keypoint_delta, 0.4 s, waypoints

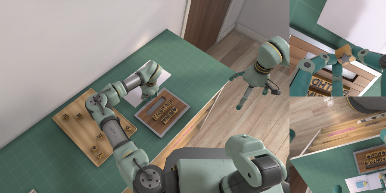R 422 739 499, 0 100 0, -100 0 1, 142, tips 0 -82 147, 71 41 147, -71 41 147. L 23 976 626, -7 100 6, -30 -8 95, 19, tips 0 34 147, 7 -5 146, -7 -5 146. Base. Camera 1046, 1 84 54, 100 -1 0

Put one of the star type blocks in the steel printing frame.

R501500500500500500500500500 L594511508490499484500498523t500490497i495506497m504505497 B500500500
